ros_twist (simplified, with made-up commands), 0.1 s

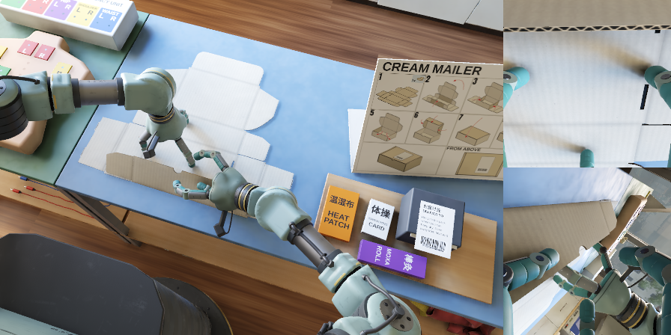R 456 -57 89, 22 87 -44, 12 42 90, 71, tips 0 -41 147, 39 22 146, -39 23 146. L 551 44 16, -1 0 -100, -47 88 0, 130, tips 0 72 147, 62 -37 147, -66 -38 146. Base. Camera 166 -278 921, 39 11 -92, 29 -96 1

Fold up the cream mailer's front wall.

right_twist: {linear: {x: -0.061, y: -0.027, z: 0.020}, angular: {x: -0.19, y: 0.05, z: 0.06}}
right_gripper: {position: 0.074}
right_thumb: {thumb_x: 0.000, thumb_y: 0.000, thumb_z: 0.000}
right_index: {index_x: 0.000, index_y: 0.000, index_z: 0.000}
right_middle: {middle_x: 0.000, middle_y: 0.000, middle_z: 0.000}
left_twist: {linear: {x: 0.000, y: 0.000, z: 0.000}, angular: {x: 0.00, y: 0.00, z: 0.00}}
left_gripper: {position: 0.116}
left_thumb: {thumb_x: 0.000, thumb_y: 0.000, thumb_z: 0.000}
left_index: {index_x: 0.000, index_y: 0.000, index_z: 0.000}
left_middle: {middle_x: 0.011, middle_y: 0.005, middle_z: 0.000}
cmd_vel: {linear: {x: 0.000, y: 0.000}, angular: {z: 0.00}}
